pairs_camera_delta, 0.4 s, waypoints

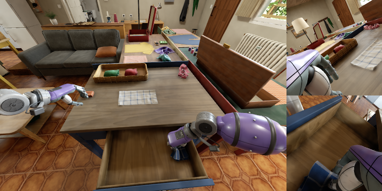R 168 266 497, 16 69 71, -98 18 5, 0, tips 15 40 124, 21 53 125, 5 51 125, -13 47 122. L -308 22 485, 25 47 85, -32 87 -39, 26, tips 15 -26 124, 21 -67 126, 4 -68 125, -13 -68 122. Base. Head -5 45. Camera 1266, 0 -71 -71

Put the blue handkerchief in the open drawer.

R: position x=-16 y=+10 z=+8 rotation rx=+0.0 ry=+2.6 rz=-2.6 thumb thumb_x=+3 thumb_y=+22 thumb_z=-9 index index_x=-1 index_y=-13 index_z=-6 middle middle_x=+0 middle_y=-5 middle_z=-3 ring ring_x=+0 ring_y=+1 ring_z=+0 | L: position x=+0 y=+0 z=+0 grip=+1 thumb thumb_x=+1 thumb_y=+1 thumb_z=+0 middle middle_x=+0 middle_y=-1 middle_z=+0 ring ring_x=+0 ring_y=+0 ring_z=+0 | base forward=+0 left=+0 turn_left=+0.0 | head pan=+0.0 tilt=+0.2
